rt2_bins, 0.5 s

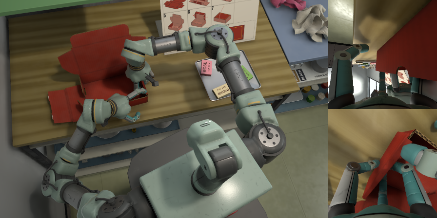R 510 -57 28, -1 -5 -100, 19 98 -5, 5, tips 0 -14 143, 6 6 141, -6 6 141. L 439 5 35, 18 -65 -74, 77 56 -30, 84, tips 0 43 146, 37 -21 147, -55 -32 146. Base. Camera -37 176 1116, 34 -22 -91, -47 -88 4

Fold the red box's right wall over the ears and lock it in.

0 128 128 127 128 128 128 255 128 133 125 122 124 123 134 124 123 128 130 124 128 128 128 135 128 123 127 121 132 126 118 122 128 128 128 128
